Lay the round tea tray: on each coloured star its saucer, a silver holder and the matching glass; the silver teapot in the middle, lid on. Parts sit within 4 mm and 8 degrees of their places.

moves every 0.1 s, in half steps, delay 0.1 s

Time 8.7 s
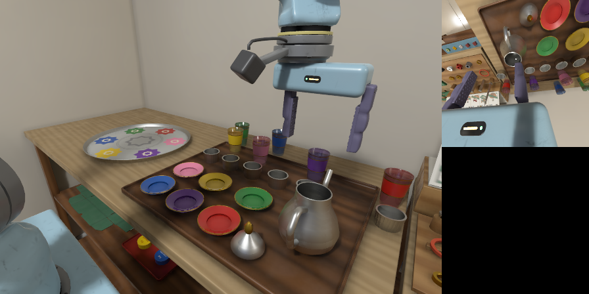C522 R530527328500600500424500565072e462439303

hold
B500505500
B500518500
B500533500
B500543500
B500543501
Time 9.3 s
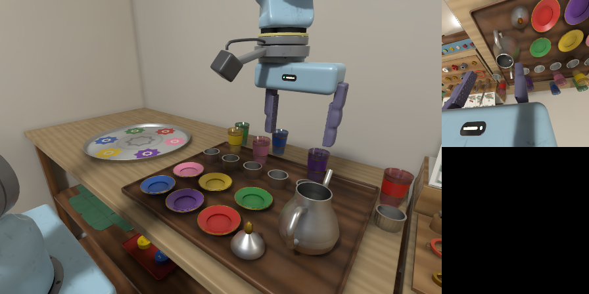C522 R523527335500600500424500565072e456439307

B499535501
B499520500
hold
hold
hold
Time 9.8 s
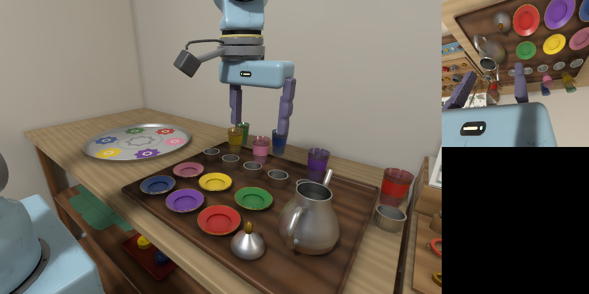C522 R513527343500600500424500565072e444439317

hold
hold
hold
hold
R501508504498494501500
R503516510495486504500
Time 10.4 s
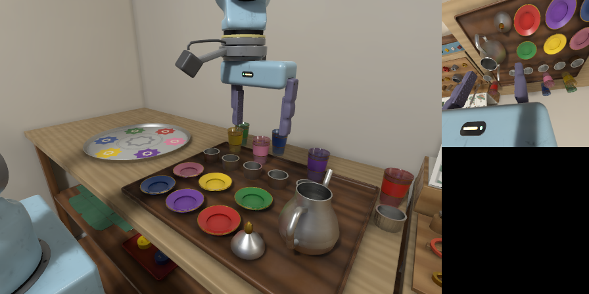C522 R513527343500600500423500564072e445439317

R506524516492476506500
R508532522490468506500
R512542527485460507500
R513550531484452508500
R515556534482450507500
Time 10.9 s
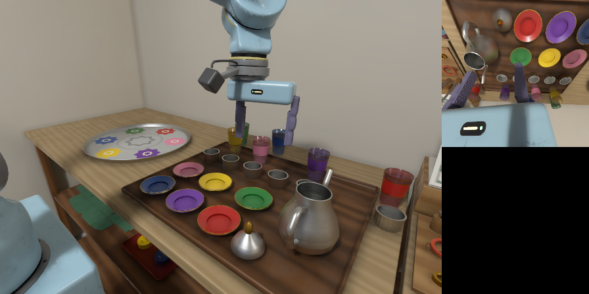C522 R515536348496599489408500539072e454443320

R515556534480448504460
R517556536478446502460
R517558536479448500460
R518562534480448498460
R518566534479450497500
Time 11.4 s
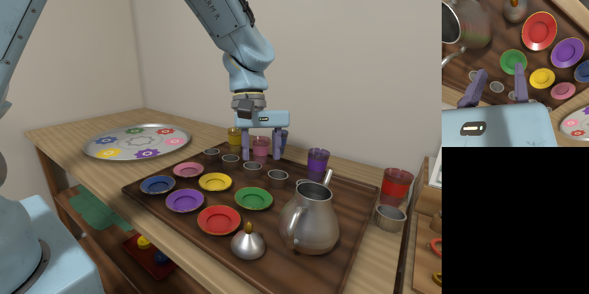C522 R520552358503595469401500489044e469452331

R516570531482454494500
R513572525486462496500
R509556514493478498500
R504536505
R498516501
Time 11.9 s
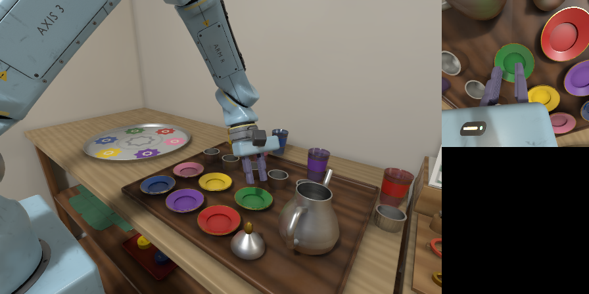C522 R523569365518590461409499458023e478462343

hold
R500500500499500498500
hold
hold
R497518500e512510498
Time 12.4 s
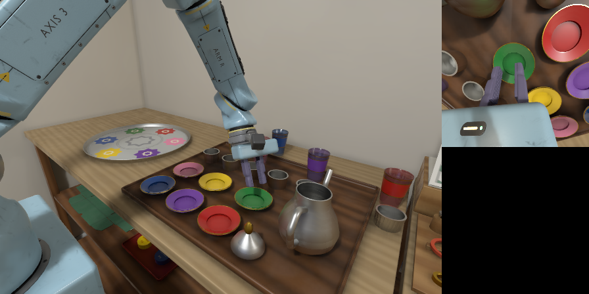C522 R523571365519590460409500458023e478463345

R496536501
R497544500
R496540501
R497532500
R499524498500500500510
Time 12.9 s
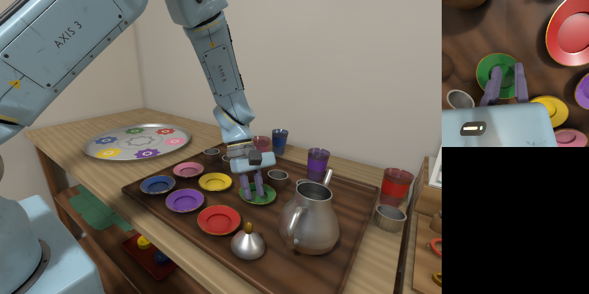C522 R522580365518590460409500458023e482468347

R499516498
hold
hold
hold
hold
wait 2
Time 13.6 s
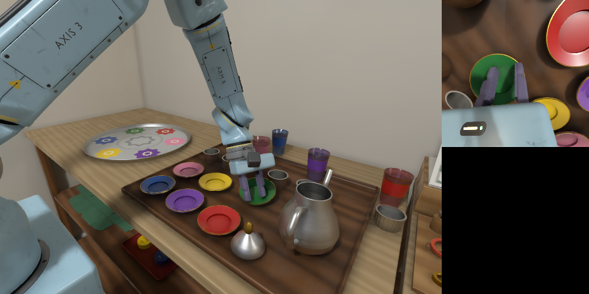C522 R522580365520590460409501458029e483469348

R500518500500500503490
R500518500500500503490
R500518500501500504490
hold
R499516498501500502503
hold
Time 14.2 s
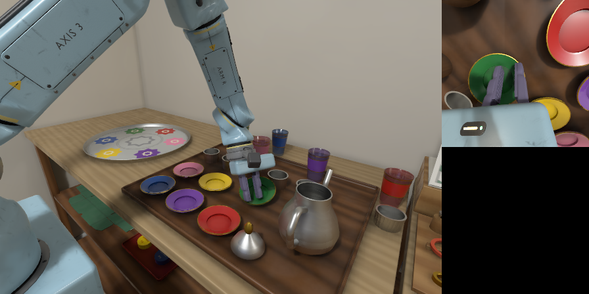C522 R522580365519590460409501458020e483469347

hold
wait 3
R500504500
R500494500
R502486499
R502478499498498501500
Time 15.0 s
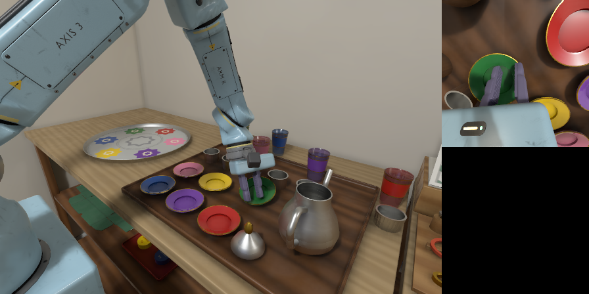C522 R522580365519590461409501458023e482468347

R504476505498494501500
R507478512500488500500
R513484518500482500500
R515490521500480500500
R517496520500480500500
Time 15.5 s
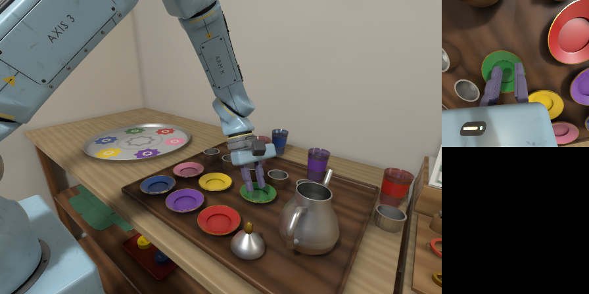C522 R524574367522590462413500450023e480465346

R513500515500484500500
R508502509
R503502503500498500500
hold
hold
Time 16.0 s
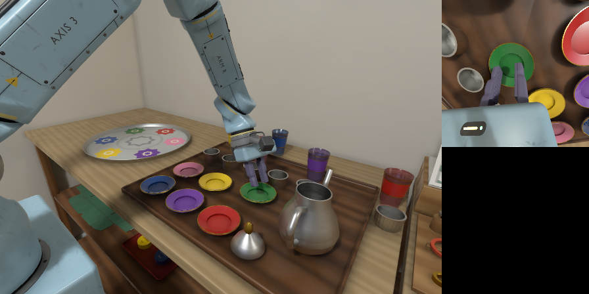C522 R526574370526590464419500441023e480466347

R500500500
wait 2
R498524501
R498544504
R500542503500498500500
R499526498502498499510
R499514498
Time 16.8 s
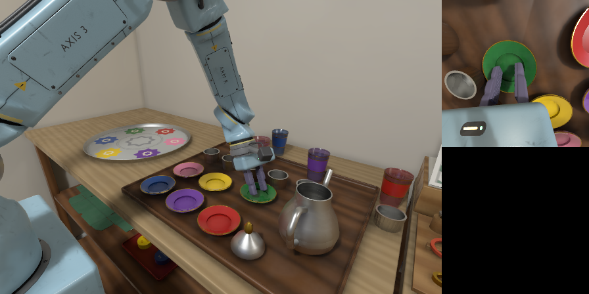C522 R526581371526590465420500440023e483470349

hold
hold
hold
hold
R501490502
R501474502
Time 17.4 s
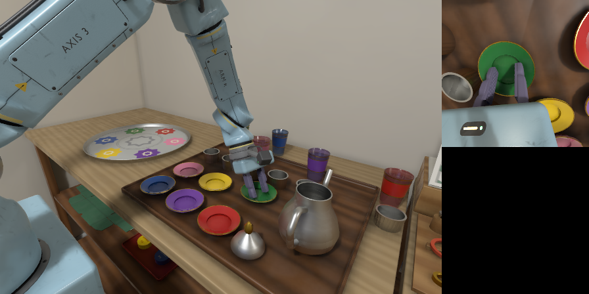C522 R526582371527590465420501440031e483470350

R500454500
R495444504
R480452522500492500500e475472489
R462466545498480501500
R449478564498472501500
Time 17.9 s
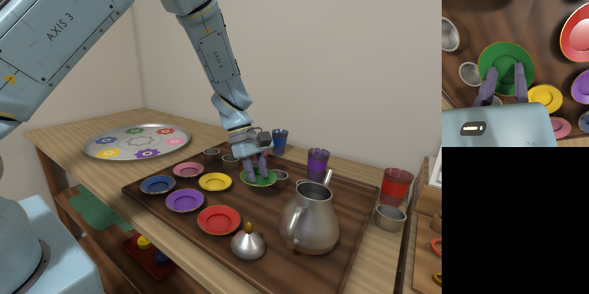C522 R524571373527590466421501438031e478464347

R438484575500468500500
R430490582500464500500
R430492585500464500500
R433494582500466500500
R432496581501466502500
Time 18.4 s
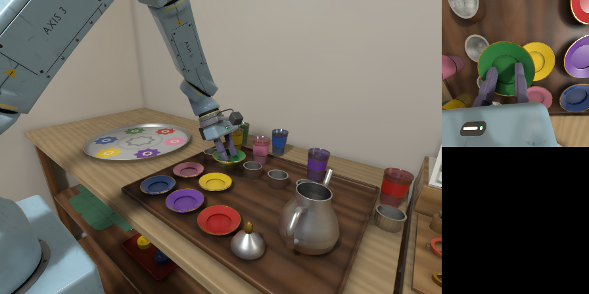C522 R507567393536590475444500417031e468460355

R430498582501464502500e477504532
R432498583500464500500e479508534
R432498583500466500500e477508538
R429498583500464500500e474510540
R429500583500464500500e474512540
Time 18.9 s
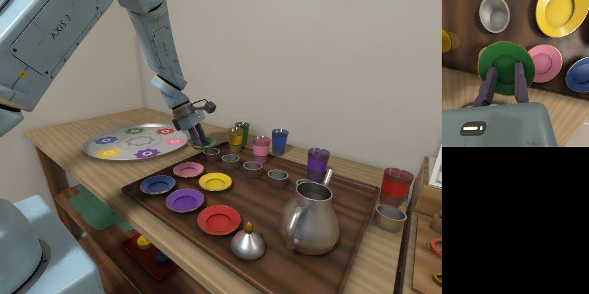C522 R488566416542590489475500403031e461461365

R430502582500466500500e475516539
R432500583500466500500
R430500585500464500500
R429502583501464502500
R430502582501464502500
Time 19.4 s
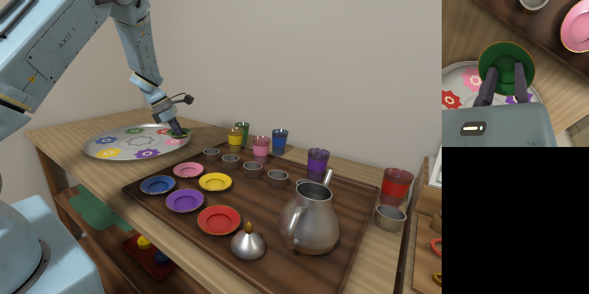C522 R468566439544590503508499400031e454466376

R429500583502464499500
R429502583502464499500
R429504580500464500500e479534541
R430504582500464500500
R430504582501466502500
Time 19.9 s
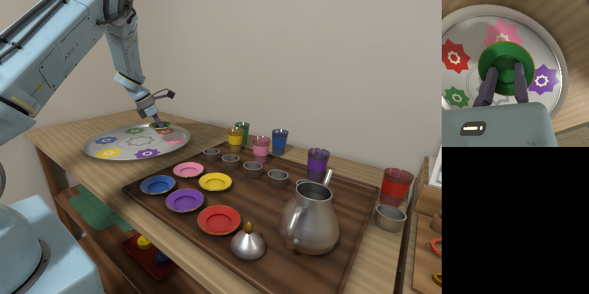C522 R448566462540590518542499409031e446474388

R426504583501466502500
R427506582500464500500
R426506583500464500500
R427508582501464502500
R429512580503464500500e467564541
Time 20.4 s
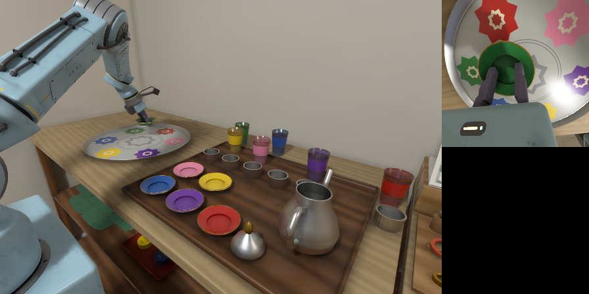C522 R428568484531590530569499428031e437486400

R432518575502468499500
R440522566500472500500
R461524543501480502500
R482524523501490502500
R496514508
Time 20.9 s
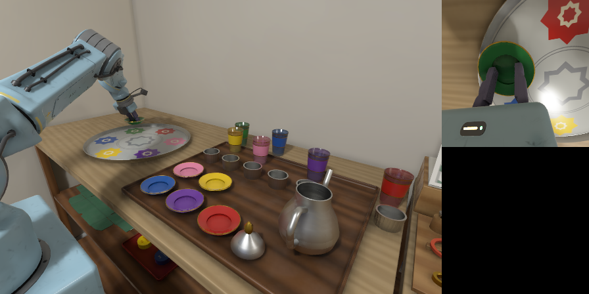C522 R412573502522590537587500450031e427503410

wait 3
R500500500
hold
hold
R497512497
R496522495501500502500
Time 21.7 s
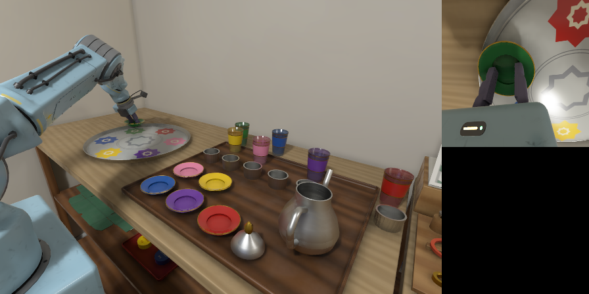C522 R411575503521590538587500451031e426505410

R496526495
R497524497501500502500
R499520498
R500514500
hold
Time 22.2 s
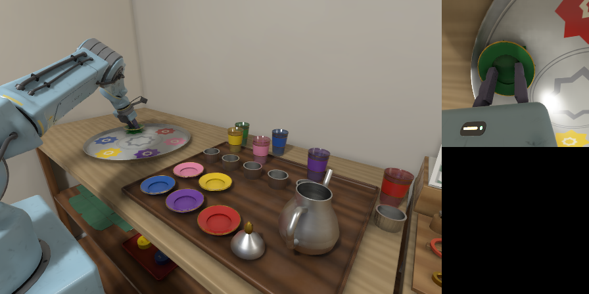C522 R410582503520590539587502451031e427508411

R500502500
hold
hold
R500500500500500500490
R499500498500500500490
R499500498500500500490
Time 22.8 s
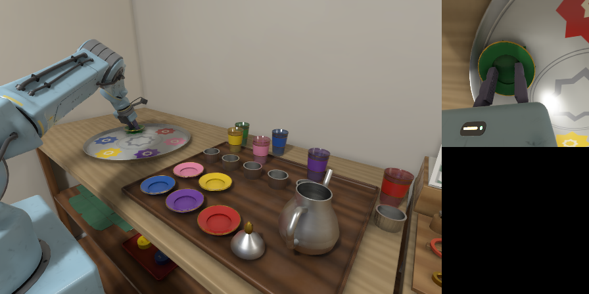C522 R410582503520590539587502451027e427508411

R500500500
R500500500500500500503
R500500500
hold
hold
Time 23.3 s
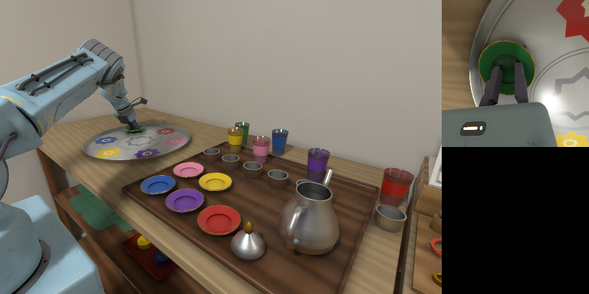C522 R410582503520590539587502451023e427508411

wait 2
R498488501
R496474501
R499460493500502500500
R507456481500508500500
R523460452498520501500e526442475
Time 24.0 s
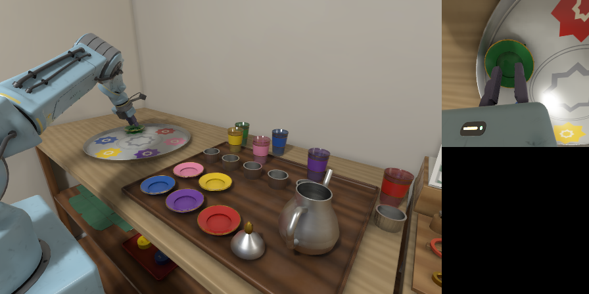C522 R410576502521590538586502450023e426504410

R533472428498528501500
R539480415498532501500
R539486410498536501500
R542490407498538501500
R542492407497538503500
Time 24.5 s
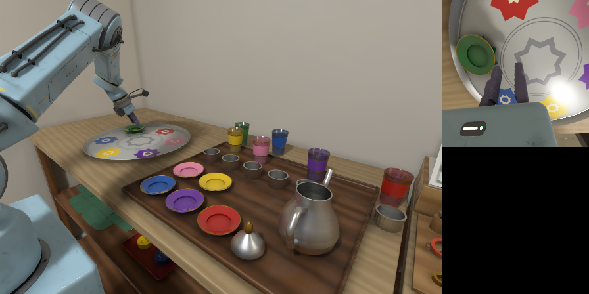C522 R420569481529591531569502428023e434486401

R542494407496538501500e523452459
R541496409497536500500e523458459
R540498407498536501500
R540496407497536503500
R540498407497538503500
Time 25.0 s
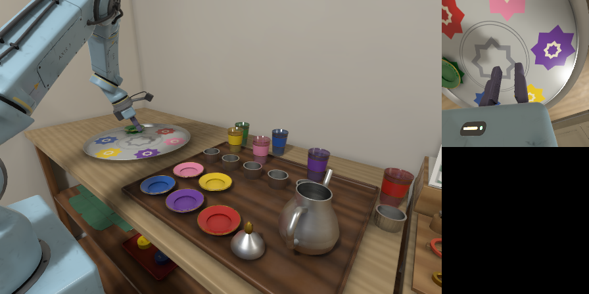C522 R431568455536591518540502408023e439472389

R540498407498538501500
R538498408498536501500
R540500407498536501500
R538500408498536504500
R538500408498538504500e524474457
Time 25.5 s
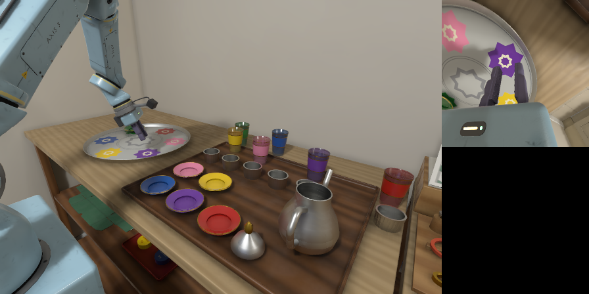C522 R442568430538592504506501400023e443462377

R538500408498536501500e522476458
R538502411498536501500
R536504410500536503500
R536504410500536503500
R536506410500536503500
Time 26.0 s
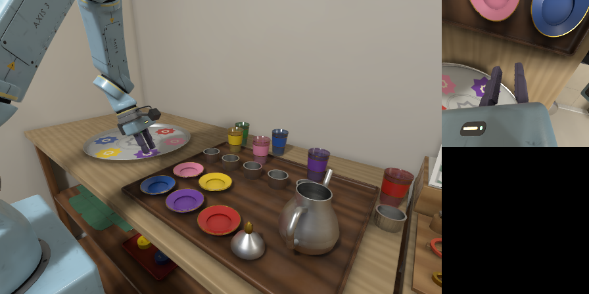C522 R452568404535593490472501404023e448455365

R538510408500536503500
R536514412500534500500
R530518423500530500500
R522522448498522501500
R512520471498512501500
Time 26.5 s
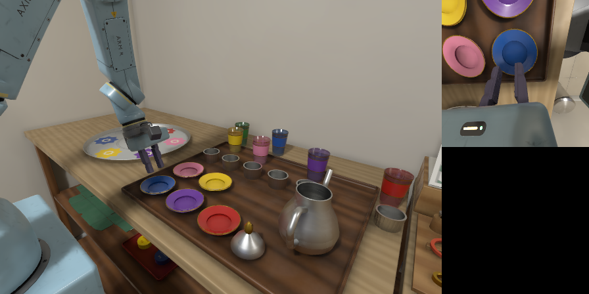C522 R462572381528594480442500418023e453451355

R504512489
hold
R500502500
hold
R500500500
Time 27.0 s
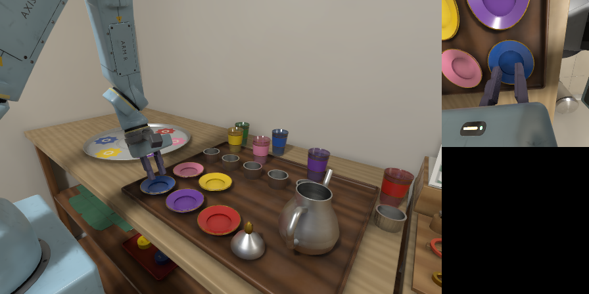C522 R463574379528594479441500419023e454452356

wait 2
R498522501
R498544501
R498542501
R499526498500500500509
hold
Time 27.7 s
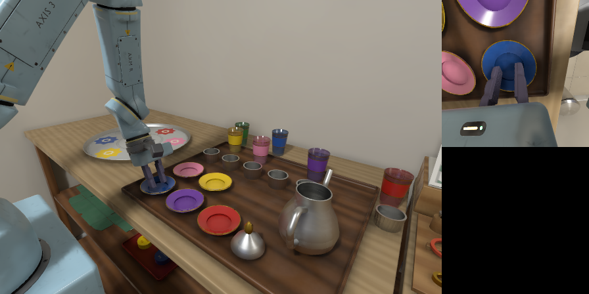C522 R463581379528594479441500419023e457457362

hold
R500502500
hold
R500502500
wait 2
R500488500
R500472500
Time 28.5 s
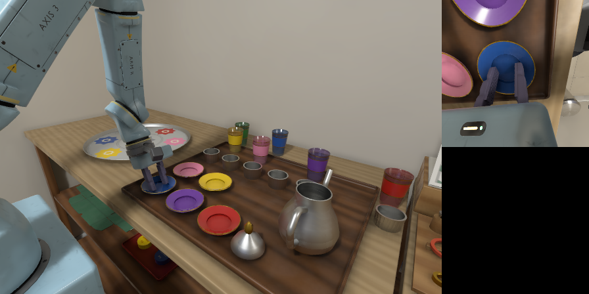C522 R462582379528594479441500419030e457458363

R497456505
R487452516500496500500
R468460540500488500500e477482485
R450470565500480500500
R439480580500474500500
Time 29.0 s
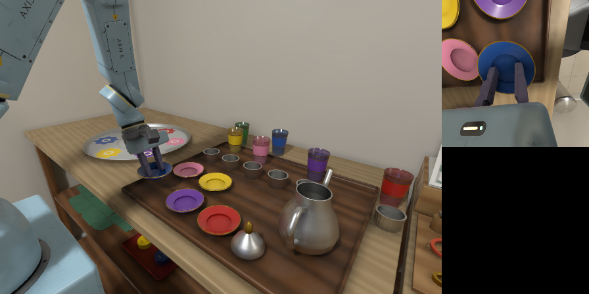C522 R459572383529594481444500417030e452452356

R434488584500472500500
R433492585500474500500
R431494586500474500500
R433496585500474500500
R434498584501474502500
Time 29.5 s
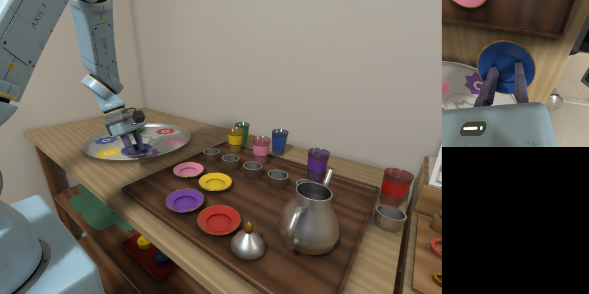C522 R439568409533594489469500405030e443456370

R431500586501472502500
R431500586500472500500e474534553
R433500588500474500500e474536553
R433502588500474500500e467538551
R431502586502472499500e463540549
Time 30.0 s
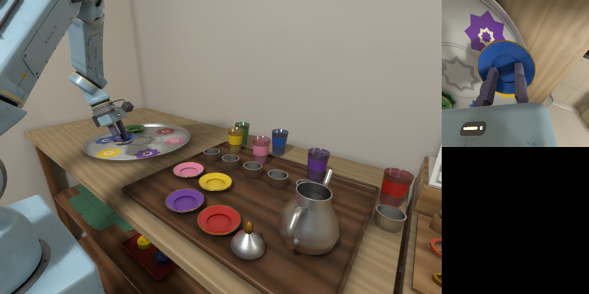C522 R422568430534594497492499400030e437464382

R433504585502472499500
R433504585501474502500
R431508586501474502500
R433512585500474500500
R435516581500474500500
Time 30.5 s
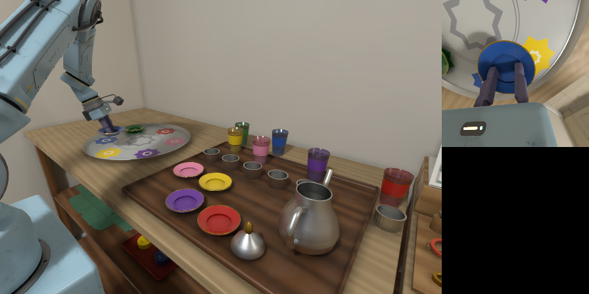C522 R403569454534594506518500402030e425476395

R443522572503476500500
R457530557503482500500
R477534532500490500500
R493532511
R500518500
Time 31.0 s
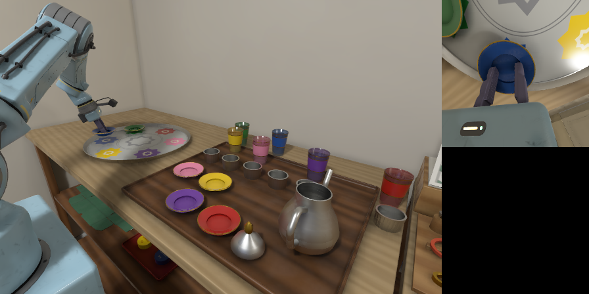C522 R389576470532594511535499406030e414490405

hold
hold
hold
hold
R502510499503500500500e510504502
R502518499504500502500
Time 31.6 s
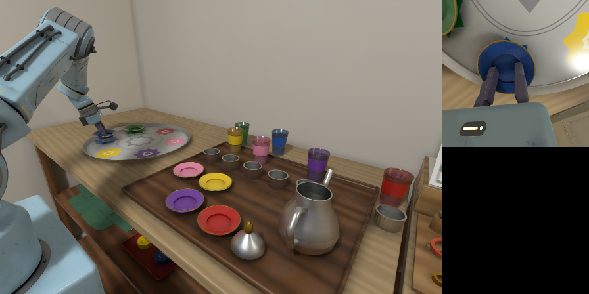C522 R389578471532594512536500407030e413491405

R502518499
R502512499
R502508499
hold
hold
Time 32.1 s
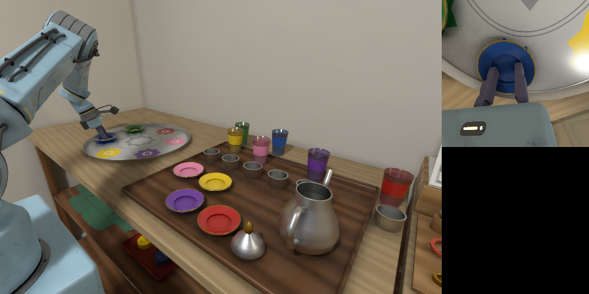C522 R389582470531594514536502407030e415493406

hold
R500500500500500500490
R500500500502500499490
R500500500500500500495
hold
hold
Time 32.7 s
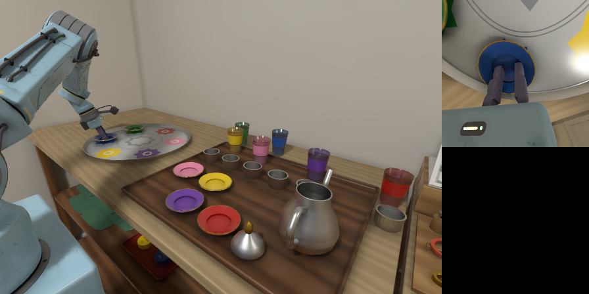C522 R389582470532594514536502407020e415493406

hold
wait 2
R500486503
R499472506
R505460496502502499500
R516458482502506499500
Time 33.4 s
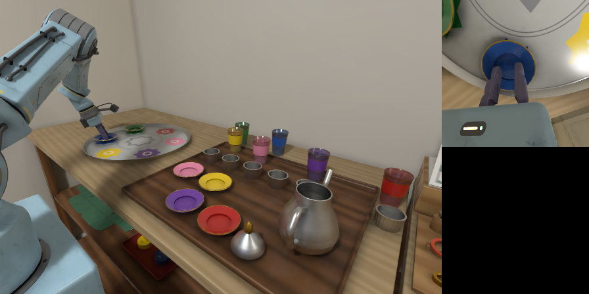C522 R389579471531594513536501407023e415492406

R541462458500510500500
R560474437500514500500
R568482425500518497500e552444459
R569486421500518497500
R572490421499518498500
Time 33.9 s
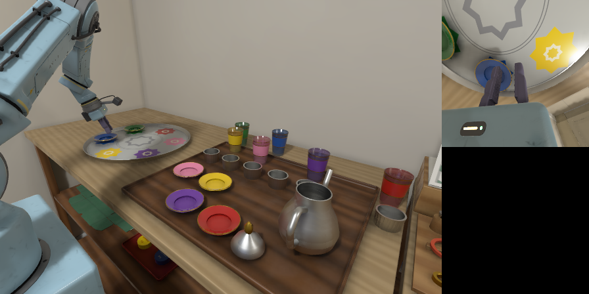C522 R401571458534593511525502403023e424478397

R574492420499518498500
R574494420499518498500
R571494420499520498500
R571496420499520498500e537464451
R573496418499518498500e537468451
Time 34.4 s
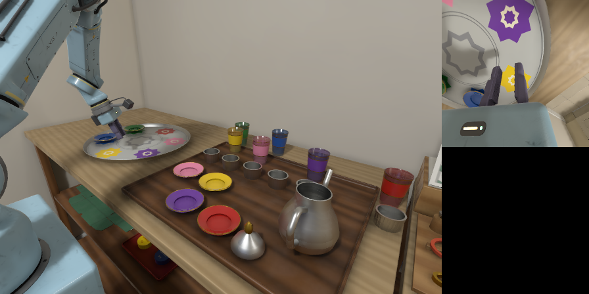C522 R423568434537593504506502400023e437463381

R574496420499518498500e533468449
R571496420499518498500e526470450
R569498421499518498500e524472451
R572498421500518497500e521474451
R574498420500518497500e521476451
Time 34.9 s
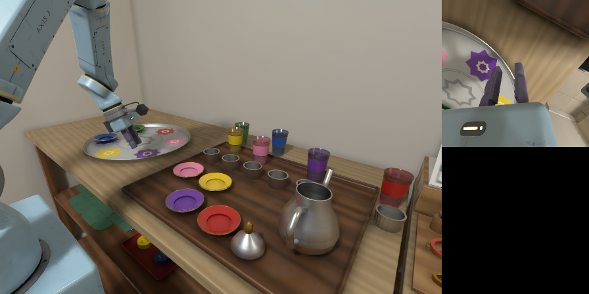C522 R441568414538592498491501400023e443456370

R573500418499518498500e521480451
R571500420499518498500
R571500420497518497500
R571500420497520497500
R570500421499518498500
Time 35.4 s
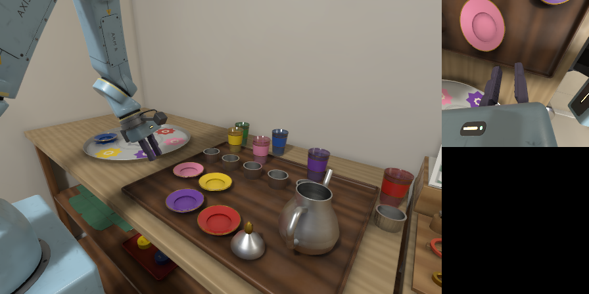C522 R462568392539592490474501403023e449450356

R572500421499518498500
R571502420499518498500
R570504421499518498500
R570504421499518498500
R571506420499518498500e532504463
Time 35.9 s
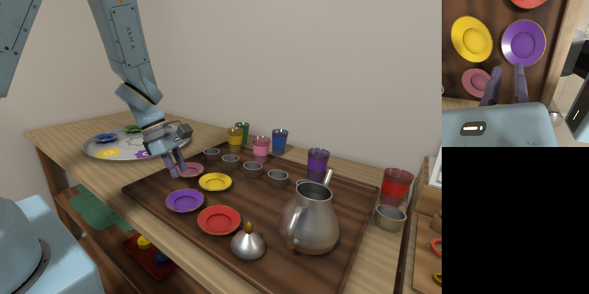C522 R481568370538591483457500410023e454448345

R571510420499518498500e536506465
R566514426499518498500e537510472
R560516434499516498500e536514478
R542520454499510498500e531516487
R522520474499506498500e524514498
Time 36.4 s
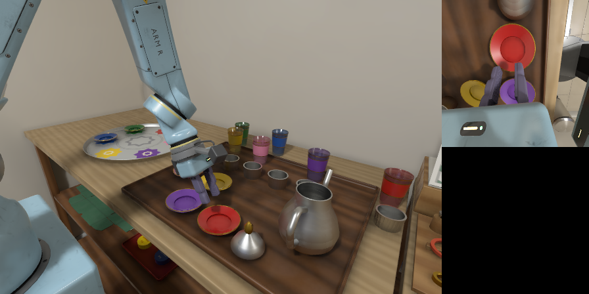C522 R500571349535590475443500418023e463450336

R508510491
hold
hold
hold
hold
R498524501
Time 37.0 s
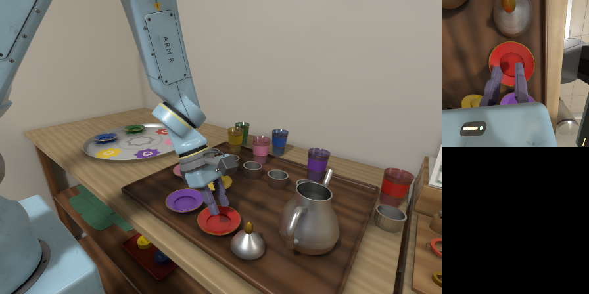C522 R503574345535590474440500420023e467452336

R498546501
R500542500
R499524498500500500510
R499512498
hold
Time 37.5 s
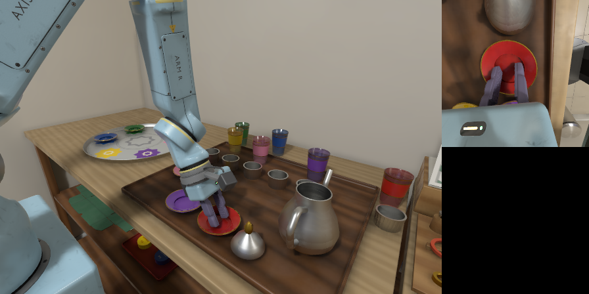C522 R503582345535590474440500420025e473457340

hold
hold
hold
R501488502
R501472502
R498458507500498500500
